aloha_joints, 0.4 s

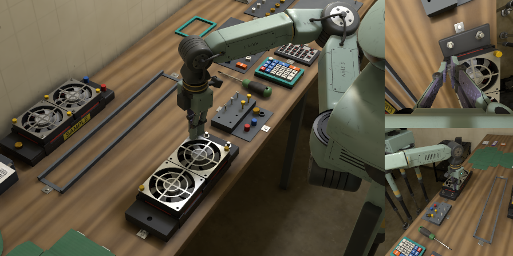R joints 66 113 -80 122 -65 85 162, 612 0 80, 0 0 -100, -97 25 0, 7. Torso joints 575. Base. Camera 20 813 1025, 43 -59 -68, -80 -60 1
[1.153, 1.975, -1.404, 2.137, -1.140, 1.486, 2.824, 0.06, 0.575, 0.000, 0.000, 0.000]

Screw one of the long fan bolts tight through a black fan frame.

[1.153, 1.979, -1.404, 2.140, -1.146, 1.485, 2.827, 0.19, 0.575, 0.000, 0.000, 0.000]
